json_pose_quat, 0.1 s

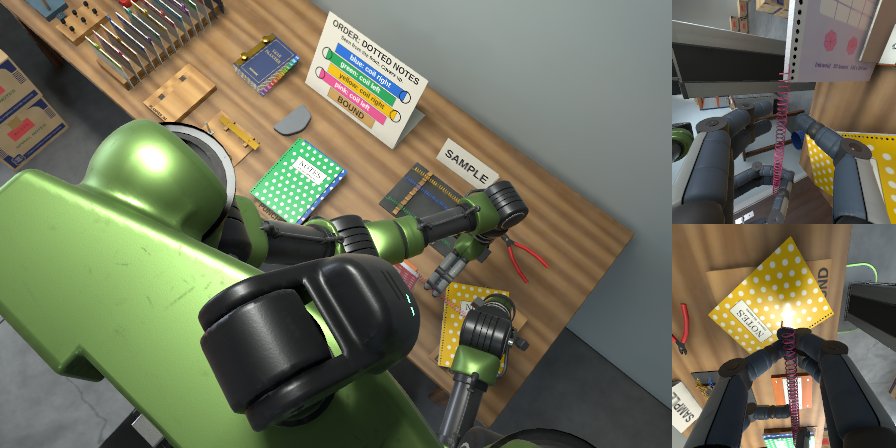R 379 -141 144, 0 1 -100, -100 2 1, 0, tips 0 1 142, 12 1 145, -12 3 145. L 384 -19 163, -88 3 -48, 48 -1 -88, 25, tips 0 22 145, 12 -20 146, -12 -21 146. Base. Camera 31 -53 1336, 26 23 -94, 65 -76 -1
{"right": {"position": [0.379, -0.141, 0.144], "rotation": [0.001, -0.701, 0.713, 0.004], "gripper": 0.000, "thumb": [0.000, 0.001, 0.142], "index": [0.012, 0.001, 0.145], "middle": [-0.012, 0.003, 0.145]}, "left": {"position": [0.384, -0.019, 0.163], "rotation": [0.368, -0.618, -0.599, 0.351], "gripper": 0.025, "thumb": [0.000, 0.022, 0.145], "index": [0.012, -0.020, 0.146], "middle": [-0.012, -0.021, 0.146]}, "base": [0.000, 0.000, 0.000]}

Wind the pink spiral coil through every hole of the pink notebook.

{"right": {"rotation": [0.001, -0.701, 0.713, 0.003], "thumb": [0.000, 0.017, 0.132], "index": [0.012, -0.014, 0.137], "middle": [-0.012, -0.010, 0.137]}, "left": {"position": [0.382, -0.019, 0.165], "rotation": [0.265, -0.668, -0.648, 0.251], "index": [0.012, -0.021, 0.146]}}
